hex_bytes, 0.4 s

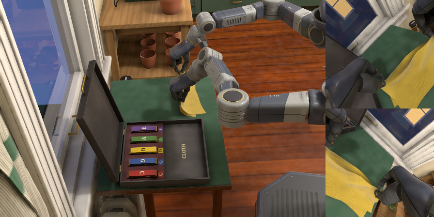R 11 1023 1414, 1 100 0, -99 1 -12, 0, tips 16 38 123, 17 53 124, 6 45 63, -10 43 56, -22 41 51. L 7 1021 1221, 1 100 0, 99 -1 -17, 0, tips 16 -39 125, 20 -53 126, 6 -45 63, -10 -43 56, -22 -42 51. Base. Camera 1092, -4 66 75, 100 6 0

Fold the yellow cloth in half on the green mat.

79FA739F2800800800FFF8008008008008008008008008008008008008008008007A45869F7800800800FF5800800800800800800800800800800800800800800800800800800
